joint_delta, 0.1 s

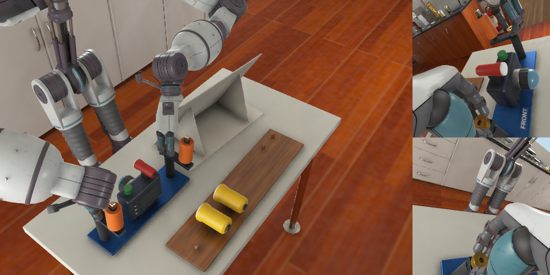R joints 91 64 -108 99 117 -80 -119, 480 -368 154, 0 0 -100, -82 58 0, 21, tips 21 36 153, 33 78 154, 9 78 154. L joints 59 36 -79 123 35 -64 36, 477 -69 154, 0 0 -100, -64 77 0, 19, tips 22 -38 153, 33 -77 154, 8 -78 154. Torso joints 558. Base. Camera 1124 -719 1080, -43 57 -70, 80 60 0

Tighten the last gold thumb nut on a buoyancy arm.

R507528494511528562578483t502523493i499491497m499491496 L540511477478604569358485t502469489i498513496m500515494 T499 B500500500
